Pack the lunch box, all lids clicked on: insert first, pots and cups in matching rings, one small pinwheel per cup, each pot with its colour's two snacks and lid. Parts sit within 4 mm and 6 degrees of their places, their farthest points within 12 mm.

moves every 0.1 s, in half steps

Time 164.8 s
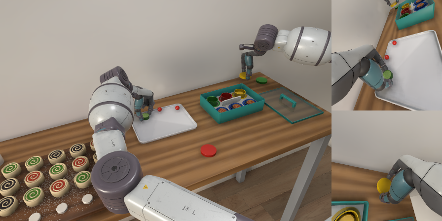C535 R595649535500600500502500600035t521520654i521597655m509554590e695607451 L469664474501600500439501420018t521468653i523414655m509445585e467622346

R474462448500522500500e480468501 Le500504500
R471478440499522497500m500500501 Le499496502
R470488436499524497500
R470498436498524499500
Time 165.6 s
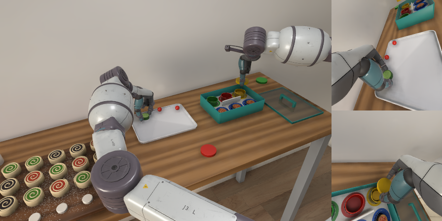C535 R585645512499600500532500595035t521520654i521597655m509554591e686601452 L469664474501600500439501420018t521468653i523414655m509445585e467621346

R488544474499510497500
R493544489
R499534497
R500518500
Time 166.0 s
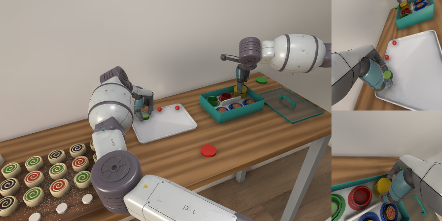C535 R582653507501600500538500592035t521520654i521597655m509554591e684604453 L469664474501600500439501420018t521468653i523415655m509445585e467621346

hold
hold
R497502501
Lt501496499
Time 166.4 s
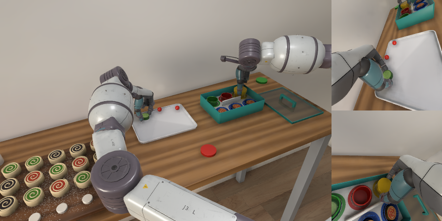C535 R582654507501600500538500592035t521520654i521597655m509554591e684604453 L469664474501600500439501420018t521468653i523414655m509445585e467621346

R498506499
R500508500
R500508500
hold
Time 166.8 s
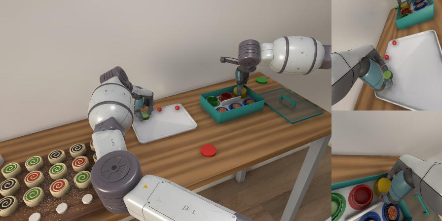C535 R582655507501600500538500592035t522520654i521597655m509554591e684605453 L469664474501600500439501420018t522468653i523414655m509445585e467621346

Ri500498500
Rm500500499
hold
R499496502
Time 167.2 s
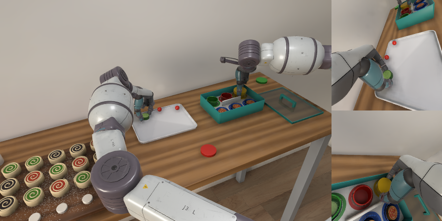C535 R582655506501600500538500592035t522521654i521597655m509554591e684605453 L469664474501600500439501420018t522468653i523414655m509445585e467621346

R501492503i501498500m500500499
hold
hold
R500502500
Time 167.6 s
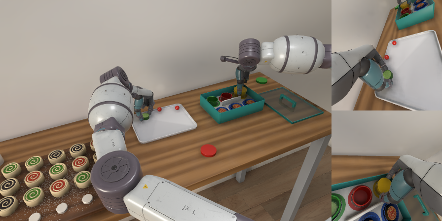C535 R582654507501600500538500592035t522520654i522597655m509554590e684605453 L469664474501600500439501420018t522468653i523414655m509445585e467621346

R500504500t499502499i500497499
R499508502t499503499m500500499
R499508502
Rt500504500i500496500m500500498
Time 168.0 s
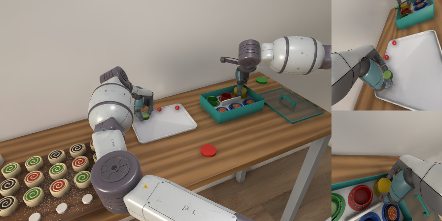C535 R582656507501600500538500592035t521520653i522596654m509554589e684605453 L469664474501600500439501420018t522468653i523415655m509445585e467621346

Rt501505500m500500497
R500500500m500500497
Rt501504500m500500497
Rt500502500i500497500m500500499
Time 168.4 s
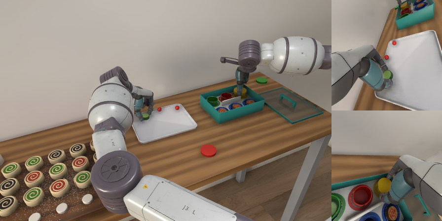C535 R582656507501600500538500592034t521521653i521596655m509554586e684605453 L469664474501600500439501420018t522468653i523414655m509445585e467621346

Rt500501500i500499500m500500501
R500502500t499500500i500501500
Rt500499500
Ri500501500
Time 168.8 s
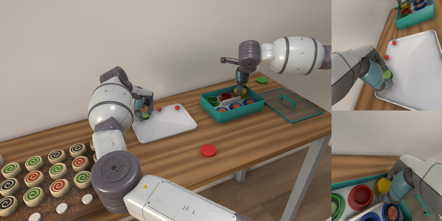C535 R582656507501600500538500592035t521520653i521598655m509554587e684605453 L469664474501600500439501420018t522468653i523415655m509445585e467621346

Rt500498500i500501500
Rt500497500i500502500
hold
Rt500497500i500501500
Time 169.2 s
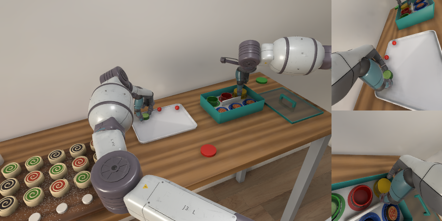C535 R583656507501600500538500592037t521519653i521599655m509554587e684605453 L469664474501600500439501420018t522468653i523415655m509445585e467621346

Rt500497500i500499500
R500502500i500499500
Rt500496500
hold
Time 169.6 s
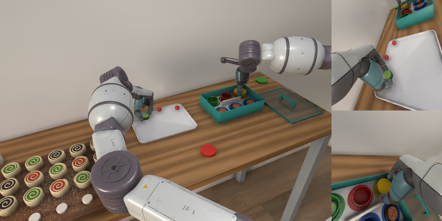C535 R583656507501600500538500592037t521519653i521599655m509554587e684605453 L469664474501600500439501420018t522468653i523415655m509445585e467621346

R498494499
R498484499
R498476499t499496500
R500474500t500499500m500500502
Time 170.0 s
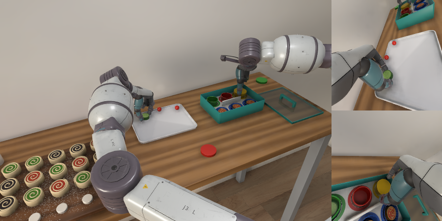C535 R582654507500600500538500592040t521516653i521599655m509554587e684604453 L469664474501600500439501420018t522468653i523415655m509445585e467621346

Rt500501500m500500504
Rm500500504
R499500502m500500504
hold
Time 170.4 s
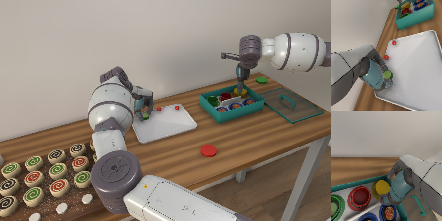C535 R582651507501600500538500592040t521516653i521599655m509554591e684603453 L469664474501600500439501420018t522468653i523415655m509445585e467621346

R500500500t500502500i500498500
Rt500505500i500495500
R502504501t500508500i501492500
R501504503t500510500i501490500
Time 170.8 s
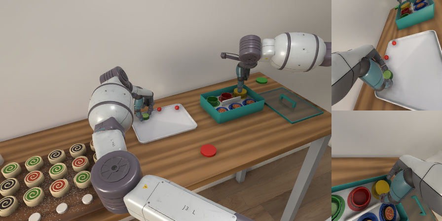C535 R583651507501600500538500592034t521520653i521594655m509554592e684603453 L469664474501600500439501420018t522468653i523415655m509445585e467621346

R501504503t500511500i501489500
R499504502t500510500i501488500
R500504500t500510500i501490500
R500504500t500509500i500495500
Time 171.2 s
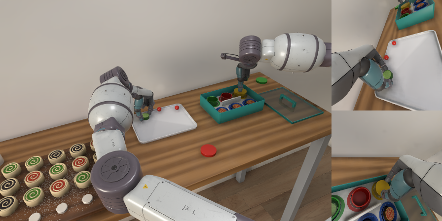C535 R583652507501600500538500592017t521531653i523582655m509554592e684604453 L469664474501600500439501420018t522468653i523415655m509445585e467621346

R502504501t500504500i500497500
R499512502t500499500i500499500
R499518502t501503499i501495499m500500499
R500522500t500502500i500499500m500500501
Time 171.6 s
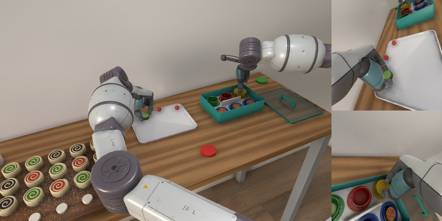C535 R583654507501600500538500592009t521537653i523577655m509554592e684605453 L469664474501600500439501420018t522468653i523415655m509445585e467622346

R500522500t500503499i500498499m499500500
R500526500t500504499i500497499m500500497e502506501
R499530502e504504500
R499530502m500500496
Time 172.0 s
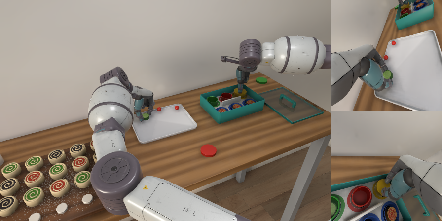C535 R583655507500600501538499592008t521538653i524577654m509554590e685605453 L469664474501600501439501420018t522468653i523415655m509445585e467622346

Rm500500496
hold
Rm500500496
R501526503m500500498 L500500504
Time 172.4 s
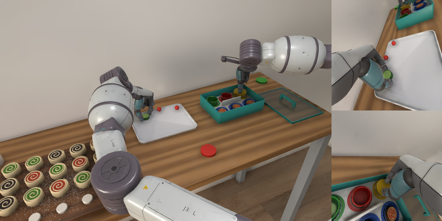C535 R583655507500600501538499592008t521538653i524577654m509555586e685604453 L469664474501600501439501420018t522468653i523415655m509445585e467622346

R501508503t500496501i499504501m500500501 L500484504
R504486506t500483501i498518501m500499504 L500460504
R524462528t500473501i498525501m500500507 L514428507497500501500
R550444550t500477500i498524500m500500506 L535410509e512448519
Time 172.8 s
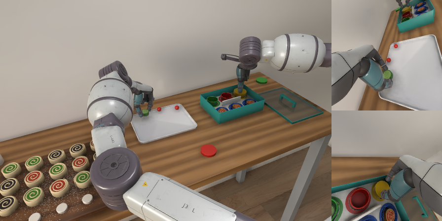C535 R583653508501600500538500592021t521529654i522587655m509554588e686603453 L469659475501600500440501420018t522468653i523415655m509445585e468618347

R574456572 L575420517496500505500e518448521
R584478584t500495499i500506499 L608446525493500506500e523458530
R586496591 L627476532492500505500e529468538
R585506593 L628494534492500505500e533474544
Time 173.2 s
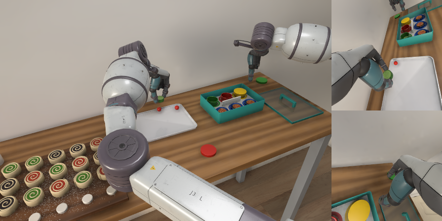C535 R601645526501600499538501592049t521511653i521606655m509554593e694602450 L490644479497600496440495420018t522468653i523415655m509445585e473609353

R584506591 L629500532492500505500e538480548
R583514586 L632502529492500505500e544482554
R575530579 L632498529492500505500e549480552
R561550565 L631500531493500506500e555480559
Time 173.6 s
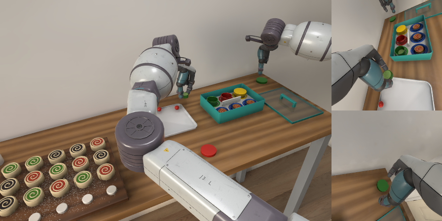C535 R618648544501600498538501592049t521511653i521606655m509554593e699605449 L517644485492599489440487421018t522468653i523415655m509445585e482604364

R538554542 L629504532493500506500e560482558
R517548517e509522499 L623514530494500504500e560488558
R503526503e507506498 L600522524495500502500e552494545
R498504499 L569526515
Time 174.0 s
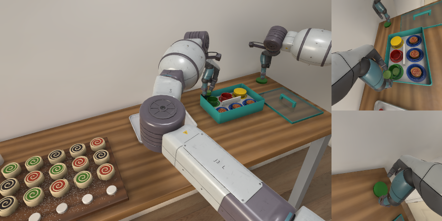C535 R623657550500600499538501592049t521511653i521606655m509554593e701609449 L541645491489598485441481422018t522468653i523415655m509445585e494601376

L535536504
L512530502500500500500
L499518502
L500506500
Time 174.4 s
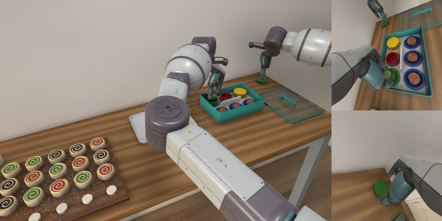C535 R623658550500600500538500592049t521511653i521606655m509554593e701609449 L547652492488598484441480422018t522468653i523415655m509445585e496604378

hold
hold
hold
hold
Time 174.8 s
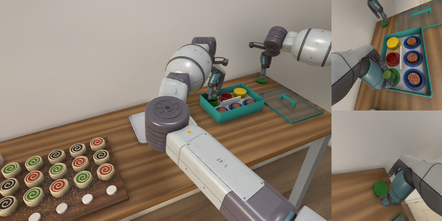C535 R623658550500600500538500592049t521511653i521606655m509554593e701609449 L547652492488598484441480422018t522468653i523415655m509445585e496604378

R499502502
hold
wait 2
L500502500t501498500i500502500
Lt499500500i500501500
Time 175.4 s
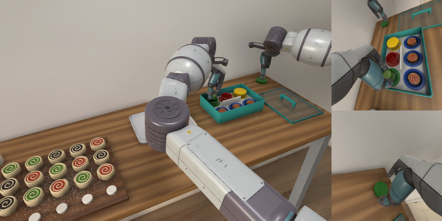C535 R623658550500600500538500592049t521511653i521606655m509554593e701609449 L547652492488598484441480422018t522468653i523414655m509445585e496604378

L500504500t500501500i500499500
hold
L500504500t500501500i500499500
L500500500t500501500i500499500
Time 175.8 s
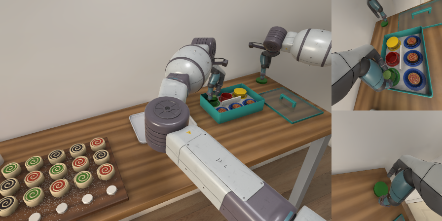C535 R623658550500600500538500592049t521511653i521606655m509554593e701609449 L547653492488598484441480422020t522470653i523413655m509445585e496604378

L498490499t500505500i499495500
L494476500t500505500m500500504
L474466497503494499500i499497500m500501506
L449464494505486498500t500502500m500500506e472482473
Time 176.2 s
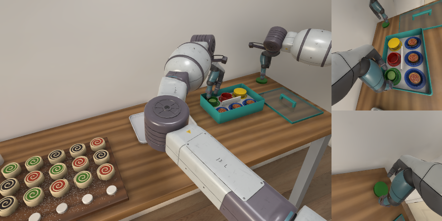C535 R623658550500600500538500592049t521511653i521606655m509554593e701609449 L545648492489598484442481421027t521474653i522408655m509446588e495603377

R498500499 L416472490510474497500m499500504e451482452
L393484489513464494500e437494439
L380494486515460493500m500500502e430498430
L381510486515458493500m500500501e433504426
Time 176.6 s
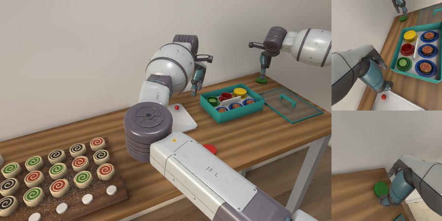C535 R623658550500600500538500592049t521511653i521606655m509554593e701609449 L525644490495599491462490408028t521475653i522408655m508446592e483600365

L396528487515460495500
L414546490512464496500
L447550493510476497500
L475542497
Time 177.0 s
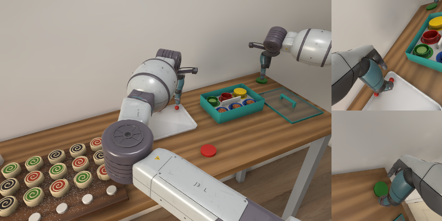C535 R623658550500600500538500592049t521511653i521606655m509554593e701609449 L507652488500600499486499401028t521475653i522408655m508446593e473605353

L496524500502498501500
L500510500500498500500
hold
hold
